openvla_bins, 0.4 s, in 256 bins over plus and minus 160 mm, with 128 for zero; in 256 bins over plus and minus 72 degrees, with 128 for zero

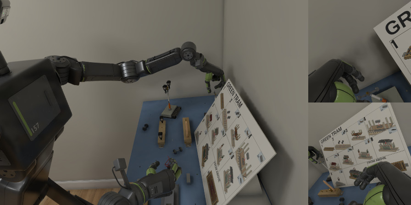R 33 199 669, 14 -17 97, 99 -8 -15, 30, tips 15 24 124, 24 69 125, 6 69 126, -10 40 66, -21 39 59. L 283 -63 961, 17 85 49, -98 18 4, 30, tips 15 -20 127, 23 -77 128, 5 -53 116, -10 -40 66, -22 -39 59. Base. Camera 635, -14 -86 -49

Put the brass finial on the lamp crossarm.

128 128 128 128 128 128 80 128 128 128 128 128 128 128 128 128 128 128 128 128 128 128 128 128 128 128 128 128 190 129 142 126 124 116 125 129 130 107 128 128 128 128 128 128 128 128 128
